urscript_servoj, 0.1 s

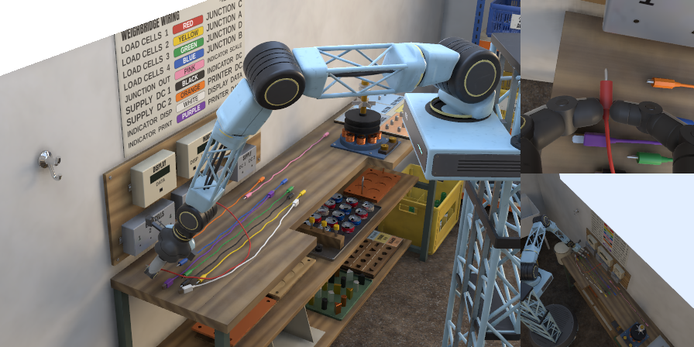R joints -24 80 -22 88 47 -8 90, 838 -8 844, 45 -32 -83, -44 -89 10, 5, tips 0 -16 158, 30 108 169, 0 12 160, -30 117 163. Torso joints 797. Base. Camera 537 1766 2041, 1 -89 -45, -100 -1 1
servoj([-0.4184, 1.3988, -0.3909, 1.5363, 0.8217, -0.1483, 1.5749])
rq_move(246)
set_thumb([0.000, -0.016, 0.158])
set_index([0.030, 0.108, 0.169])
set_middle([0.000, 0.012, 0.160])
set_ring([-0.030, 0.117, 0.163])
set_torso([0.797])
set_base([0.000, 0.000, 0.0000])

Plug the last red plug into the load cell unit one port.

servoj([-0.5494, 1.4017, -0.5227, 1.5802, 0.9391, -0.0515, 1.6051])
rq_move(255)
set_thumb([0.000, -0.004, 0.151])
set_index([0.030, 0.106, 0.170])
set_middle([0.000, -0.006, 0.149])
set_ring([-0.030, 0.109, 0.168])
set_base([0.000, 0.000, 0.0001])
